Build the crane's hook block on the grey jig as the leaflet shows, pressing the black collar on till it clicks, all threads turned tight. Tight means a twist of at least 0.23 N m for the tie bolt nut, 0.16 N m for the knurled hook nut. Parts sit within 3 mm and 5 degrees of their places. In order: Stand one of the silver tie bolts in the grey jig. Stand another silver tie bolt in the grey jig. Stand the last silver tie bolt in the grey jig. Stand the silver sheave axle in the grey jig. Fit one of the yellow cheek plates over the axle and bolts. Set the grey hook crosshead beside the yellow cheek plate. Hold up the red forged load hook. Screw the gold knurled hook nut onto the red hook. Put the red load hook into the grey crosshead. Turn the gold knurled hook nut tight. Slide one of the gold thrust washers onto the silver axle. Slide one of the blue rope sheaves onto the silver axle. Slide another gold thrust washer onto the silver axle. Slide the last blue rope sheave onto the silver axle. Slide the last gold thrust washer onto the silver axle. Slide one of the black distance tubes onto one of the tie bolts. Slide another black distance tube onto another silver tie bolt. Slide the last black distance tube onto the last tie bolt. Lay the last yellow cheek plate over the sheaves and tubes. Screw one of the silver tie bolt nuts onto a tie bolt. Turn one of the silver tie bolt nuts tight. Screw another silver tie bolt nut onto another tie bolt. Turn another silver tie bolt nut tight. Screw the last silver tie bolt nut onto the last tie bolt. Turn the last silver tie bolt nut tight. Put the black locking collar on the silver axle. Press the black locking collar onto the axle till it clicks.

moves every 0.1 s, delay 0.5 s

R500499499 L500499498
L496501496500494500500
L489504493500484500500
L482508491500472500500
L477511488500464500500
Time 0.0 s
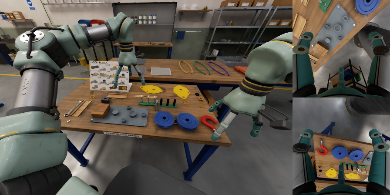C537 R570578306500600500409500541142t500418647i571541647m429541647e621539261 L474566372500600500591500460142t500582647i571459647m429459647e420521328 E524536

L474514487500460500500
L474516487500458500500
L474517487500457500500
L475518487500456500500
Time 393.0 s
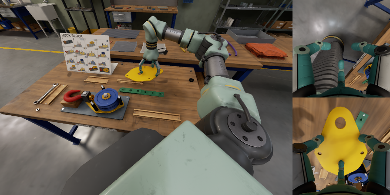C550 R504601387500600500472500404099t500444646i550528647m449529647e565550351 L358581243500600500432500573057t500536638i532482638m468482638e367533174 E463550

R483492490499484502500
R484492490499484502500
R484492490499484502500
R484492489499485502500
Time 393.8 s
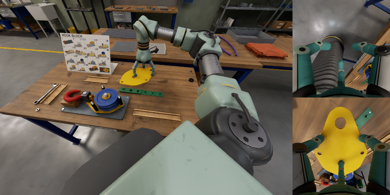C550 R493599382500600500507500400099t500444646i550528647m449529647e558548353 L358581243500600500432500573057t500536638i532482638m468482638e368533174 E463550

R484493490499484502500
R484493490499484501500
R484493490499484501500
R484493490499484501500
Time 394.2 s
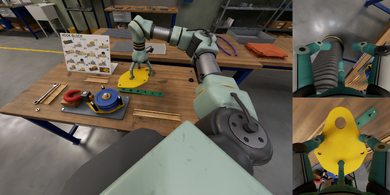C550 R488599379500600500523500403099t500444646i550528647m449529647e554547354 L358581243500600500432500573057t500536638i532482638m468482638e368533174 E463550

R483493490499484502500
R483493490499484502500
R483493490498484501500
R484493490498484501500
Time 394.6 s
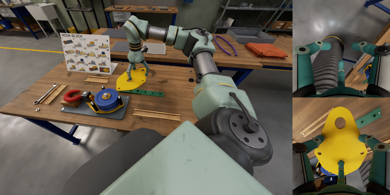C550 R482599376500600500540500408099t500444646i550528647m449529647e550546354 L358581243500600500432500573057t500536638i532482638m468482638e368533174 E463550

R484493490498485501500
R484494490499485501500
R484494490499485501500
R485494490499485501500
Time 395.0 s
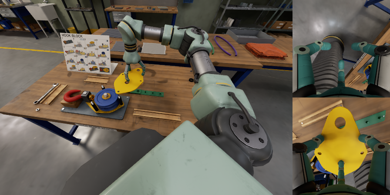C550 R477598373499600500556501417099t500444646i550528647m449529647e546545355 L358581243500600500432500573057t500536638i532482638m468482638e368533174 E463550

R489494492498489501500
hold
hold
R501495499498499500500
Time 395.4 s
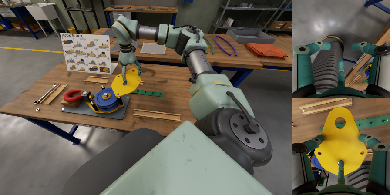C550 R472598371499600500569501427099t500444646i550528647m449529647e541544355 L358581243500600500432500573057t500536638i532482638m468482638e368533174 E463550

hold
hold
hold
R496494496498495500500
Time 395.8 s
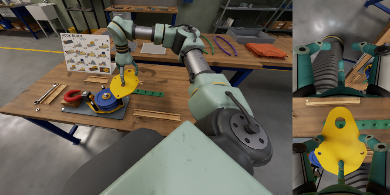C550 R468598369499600500577501436099t500444646i550528647m449529647e538544355 L358581243500600500432500573057t500536638i532482638m468482638e368533174 E463550

R491494493498491500500
R486494491498486500500
R484494490499485501500
R484494490499484501500
R484494490499484501500
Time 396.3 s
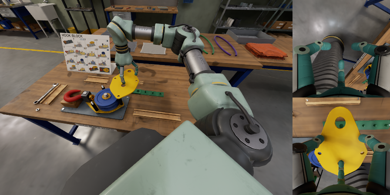C550 R468598369500600500577500437099t500444646i550528647m449529647e537544355 L358581243500600500432500573057t500536638i532482638m468482638e368533174 E463550

R484494490498484500500
R484494490498484500500
R484494490498484500500
R485495490498484500500
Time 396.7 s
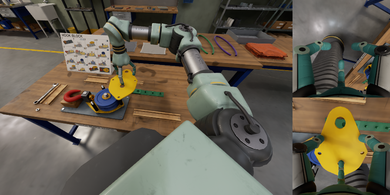C550 R464598367500600500584500446099t500444646i550528647m449529647e534543354 L358581243500600500432500573057t500536638i532482638m468482638e368533174 E463550

R485495490498484500500
R485495490498485500500
R485495490499485500500
R484495490499484500500
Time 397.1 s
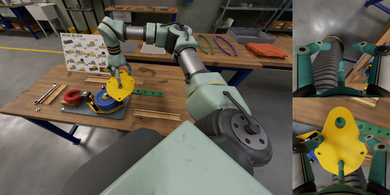C550 R459597365500600500592500462099t500444646i550528647m449529647e529542354 L358581243500600500432500573057t500536638i532482638m468482638e368533174 E463550

R484495491499484500500
R484495490498484500500
R485495490498484500500
R485495490498484499500
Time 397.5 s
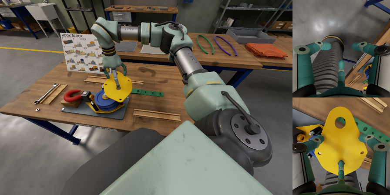C550 R453597362500600500598500478099t500444646i550528647m449529647e524541353 L358581243500600500432500573057t500536638i532482638m468482638e368533174 E463550

R485495491499484499500
R485495491499484499500
R485496490499485499500
R485496490498485499500
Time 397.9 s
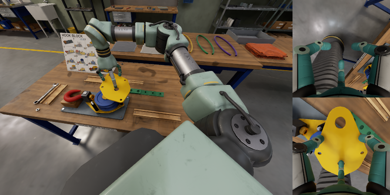C550 R448598359499600500600501495099t500444646i550528647m449529647e519540352 L358581243500600500432500573057t500536638i532482638m468482638e368533174 E463550

R485496490498484499500
R485496491499484499500
R485496491499484499500
R485496491499484499500
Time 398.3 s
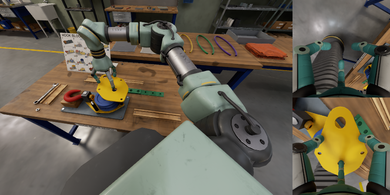C550 R443598356500600500599500513099t500444646i550528647m449529647e514540350 L358581243501600500432500573057t500536638i532482638m468482638e368533174 E463550

R485496490499484499500
R485497490499484499500
R485497490499484499500
R485497491499484499500
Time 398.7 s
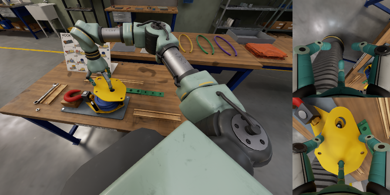C550 R437598354500600499595500530099t500444646i550528647m449529647e508539348 L358581243501600500432500573057t500536638i532482638m468482638e368533174 E463550

R486498491499484499500
R486498491499485499500
R486499490500485498500
R486499490500485498500
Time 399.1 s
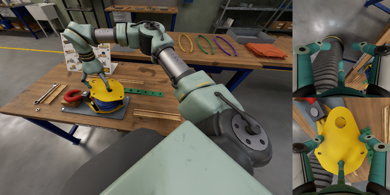C550 R432599351500600500589500546099t500444646i550528647m449529647e503539346 L358581243501600500432500573057t500536638i532482638m468482638e368533174 E463550

R486500491500485498500
R488500492500485499500
R491501493499487499500
R494501495500490499500
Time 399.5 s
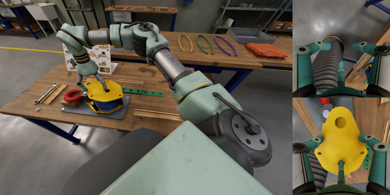C550 R427599349499600499579501561099t500444646i550528647m449529647e498539344 L358581243501600500432500573057t500536638i532482638m468482638e368533174 E463550

R498499496500494498500
R500497498
hold
hold
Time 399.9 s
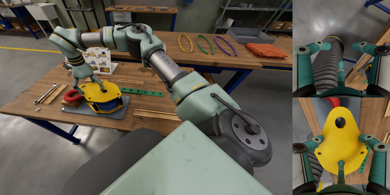C550 R422601346500600500568500573099t500444646i550528647m449529647e493540341 L358581243501600500432500573057t500536638i532482638m468482638e368533174 E463550

hold
hold
hold
R504495499
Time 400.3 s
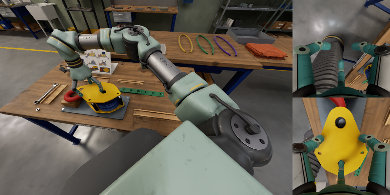C550 R419602345500600500561500579099t500444646i550528647m449529647e491540340 L358581243501600500432500573057t500536638i532482638m468482638e368533174 E463550

R505495499
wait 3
R503495498
R504496499
R505498499500501498500
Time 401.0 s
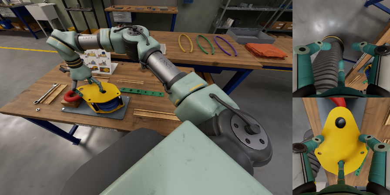C550 R420602345500600500561500579099t500444646i550528647m449529647e491540340 L358581243501600500432500573057t500536638i532482638m468482638e368533174 E463550

R505499500500501497500
R505500500t500545488i444469475m558467474
R505501499500501497500t500540491i449472480m552470480
R504502499t500536493i453474484m548472484
R504503499500501498500t500533494i456476486m545474486
R503503499t500532495i458477488m544475488
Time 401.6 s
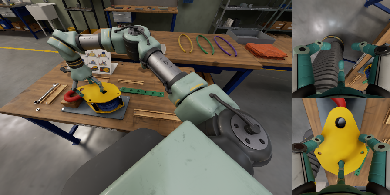C550 R420603345500600500561500579099t500444646i550528647m449529647e491540340 L358581243501600500432500573057t500536638i532482638m468482638e368533174 E463550

R503504499t500531495i459478489m542476488
R504513498500500500500t500490502i513506503m478513506
Rt500474505i532518509m465520510
Rt500477503
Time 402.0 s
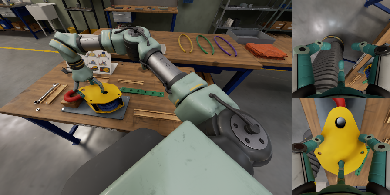C550 R421605345501600500562499578099t500444646i550527647m449529647e491541340 L358581243501600500432500573057t500536638i532482638m468482638e368533174 E463550

R501502500t500490500
hold
hold
hold
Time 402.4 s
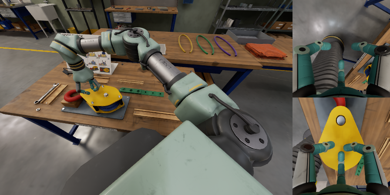C550 R421606346502600500563499578029t500469643i516510640m485509639e491542341 L358581244500600500432500573057t500536638i532482638m468482638e368533174 E463550

R500499500
hold
hold
hold
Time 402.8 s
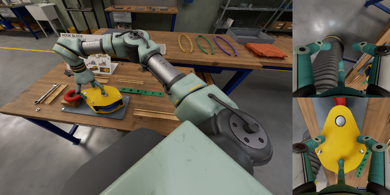C550 R421608345501600500563499578089t500447647i545526647m455526647e491544341 L358581244501600500432500573057t500536638i532482638m468482638e368533174 E463550

hold
hold
hold
hold
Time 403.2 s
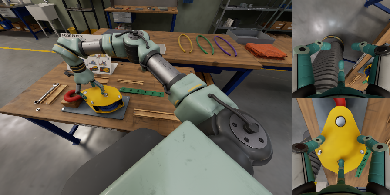C550 R421608346501600500563499578090t500446647i546526647m454526647e491544341 L358581244500600500432500573057t500536638i532482638m468482638e368533174 E463550

R501498501
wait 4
Rt500492500i508505500m492504500
Rm492505500
R502498499t500493500m494504500
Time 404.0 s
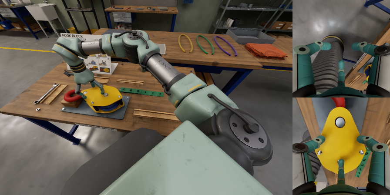C550 R420608346501600500563499578090t500446647i546526647m454526647e490544341 L358581244501600500432500573057t500536638i532482638m468482638e368533174 E463550

R502497499m496503500
Rm495503499
R502497500
R502491500m495503499
R502483500
R502477499m496502500
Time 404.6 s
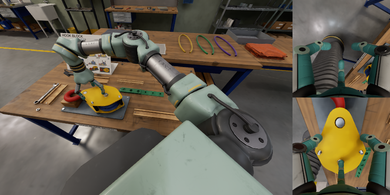C550 R420608346501600500563499578104t500439647i553531647m450529647e490544341 L358581244501600500432500573057t500536638i532482638m468482638e368533174 E463550

R502475499m499500500
R502481499m502499501
Rm502499500
Rm502499500
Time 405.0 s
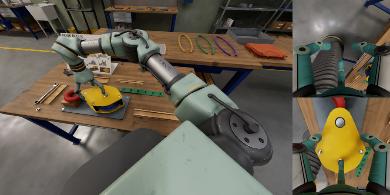C550 R420607346501600500563499578107t500438647i554531647m448530646e490543341 L358581244501600500432500573057t500536638i532482638m468482638e368533174 E463550

hold
hold
B502501503
B509506511
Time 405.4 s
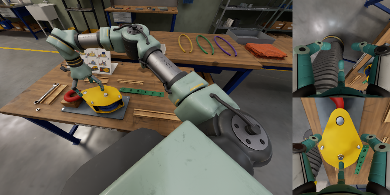C550 R420601346501600500563499578109t500438647i554531647m444532646e490539340 L358581244500600500432500573057t500536638i532482638m468482638e368533174 E463550

B519513523
B529520535
B538526546
B544531555
B549535561
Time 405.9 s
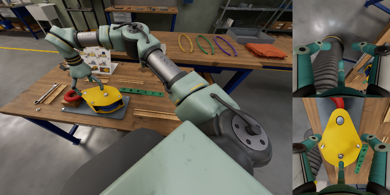C550 R420600346501600500563499578108t500438647i554531647m446531646e490538340 L358581244500600500432500573057t500536638i532482638m468482638e368533174 E463550

B550536564
B550536564
B548535561
B545532556
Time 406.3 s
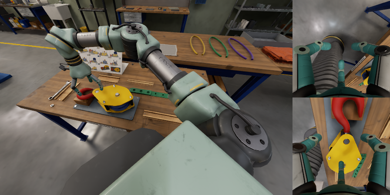C550 R419600346501600500563499578108t500438647i554531647m446531646e488539340 L357581244500600500432500573057t500536638i532482638m468482638e366533175 E463550

B538527548
B530521538
B521514526
B511507514
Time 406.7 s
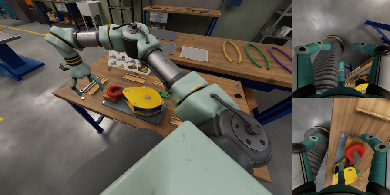C550 R420600346501600500563499578108t500438647i554531647m446531646e491538339 L358581243501600500432500573057t500536638i532482638m468482638e368533174 E463550

hold
hold
hold
hold
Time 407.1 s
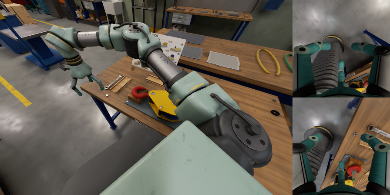C550 R421600346502600500563499578108t500438647i554531647m446531646e493538339 L359582243501600500432500573057t500536638i532482638m468482638e370533174 E463550

hold
hold
hold
hold
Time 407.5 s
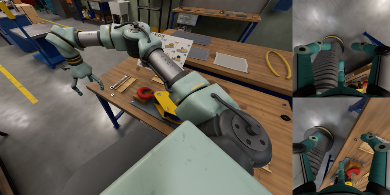C550 R421599346501600500563499578108t500438647i554531647m446531646e492538340 L359581243500600500432500573057t500536638i532482638m468482638e368533174 E463550

R503498499
Rt500498500i502501500m498501500
Rt500493501i507504500m494504501
Rt500486501i512507500m488507501
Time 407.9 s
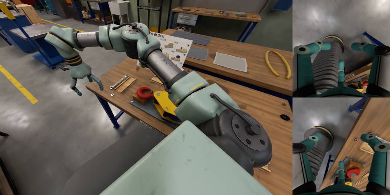C550 R420600346501600500563499578108t500438647i554531647m446531646e490538340 L358581244501600500432500573057t500536638i532482638m468482638e368533174 E463550

Rt500486501i514508500m486508500 L501499500
Rt500488499i511506499m489506499
hold
hold
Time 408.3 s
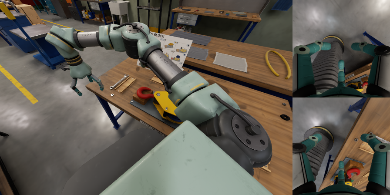C550 R420600346501600500563499578109t500437647i554531647m446531646e490538340 L358581244500600500432500573057t500536638i532482638m468482638e368533174 E463550

hold
R504501502500504500500t500502500i498499500m502499500
R506504505500509500500t500513500i491495500m509495500
R508506507500513500500i489494500m511494500
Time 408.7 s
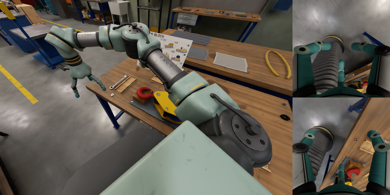C550 R420600346501600500563499578142t500421648i569540647m431540647e490538340 L358581244501600500432500573057t500536638i532482638m468482638e368533174 E463550

R508508508500515500500t500510500i490494500m510494500
R508508508500516500500t500506500i490494500m510494500
R508509508500517500500t500505500i490494500m510494500
R508510508500518501500t500505500i490494500m510494500
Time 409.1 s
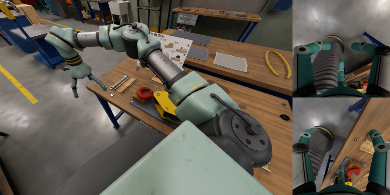C550 R420600346501600500563499578142t500419647i570541647m429541646e490538340 L358581244501600500432500573057t500536638i532482638m468482638e368533175 E463550

R509510508500518501500t500506500i490494500m510494500
R509511509500518501500t500507500i490494500m510494500
R509511509500519500500t500508500i490494500m510494500
R509512509500519500500t500509500i490494495m510494496
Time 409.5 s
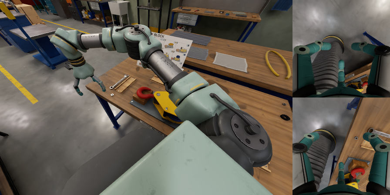C550 R422603348502600500574499567117t500433647i557533647m442533647e492540341 L358581244500600500432500573057t500536638i532482638m468482638e368533175 E463550

R508512509500520500500t500509500i490494491m510494492
R509512509500520500500t500509500i489494487m511494487
R509512509500520500500t500510496i490495490m510494489
R509512509500520501500t500512492i491495495m510495494
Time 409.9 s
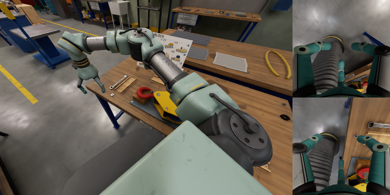C550 R424606351501600500586499552093t500440647i545526647m455526647e494543343 L358581244501600500432500573057t500536638i532482638m468482638e368533175 E463550

R509512508500520501500t500512488i491495498m509495498
R509513508500520501500t500512489i495497499m505497499
R509513508500520500500t500510494i496498500m504498500
R509513508501520500500t500507497m502499500
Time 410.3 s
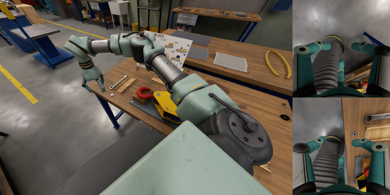C550 R426610354501600499595499533064t500451647i531518638m469518639e496546344 L358581244501600500432500573057t500536638i532482638m468482638e368533174 E463550

R508512508501520500500t500505499i499499500
R508513507500519500500t500505500
R508512507500519500500t500496501i497498498m503498498
R508512507500518500500t500503500i499500500m500499500
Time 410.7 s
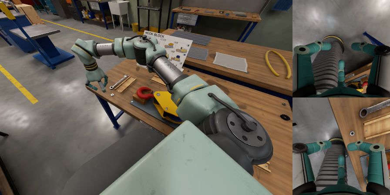C550 R429614357500600499599500511038t500467635i521512633m479512633e499549346 L358581244500600500432500573057t500536638i532482638m468482638e368533174 E463550

R509511507500518500500i501500500
R508511506500517500500i501501501m499501501
R508510506500516500500
R507510505501515500500
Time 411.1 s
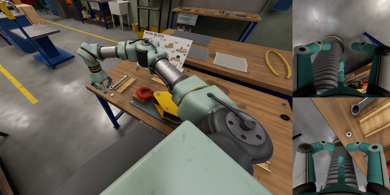C550 R431619359500600500599500489030t500475633i519511633m481511632e500553347 L358581244501600500432500573057t500536638i532482638m468482638e368533174 E463550

R507510505501515500500
R507509504500514501500
R506508504500513501500
R506507504500512501500
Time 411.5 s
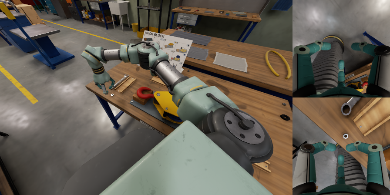C550 R433623362500600499595500470027t500478633i519511632m481510632e502556348 L358581244501600500432500573057t500536638i532482638m468482638e368533174 E463550

R505507503500511500500
R504505502
hold
hold
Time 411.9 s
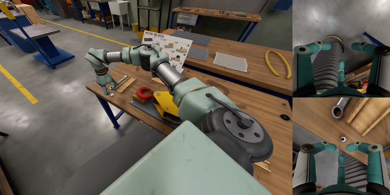C550 R435626364500600500589500455028t500478633i519511633m481511632e503558349 L358581244501600500432500573057t500536638i532482638m468482638e368533174 E463550

hold
R501506500500501500500
R501514501500502500500
R501521501
